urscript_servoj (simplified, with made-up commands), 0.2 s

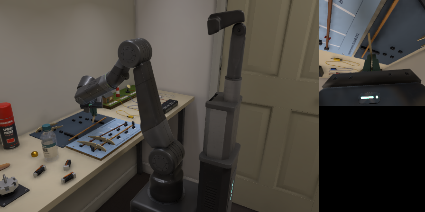R joints -1 25 94 -34 49 78, 572 -139 76, 28 -42 -86, 83 56 0, 3. Torso joints 327. Base. Camera -333 798 617, 44 -82 -37, -88 -48 1
servoj([-0.0179, 0.4440, 1.6364, -0.6011, 0.8477, 1.3566])
rq_move(247)
set_torso([0.327])
set_base([0.000, 0.000, 0.0000])

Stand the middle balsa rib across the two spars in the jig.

servoj([-0.0114, 0.2972, 1.8267, -0.5318, 0.6713, 1.0561])
rq_move(255)
set_base([0.000, 0.000, -0.0001])
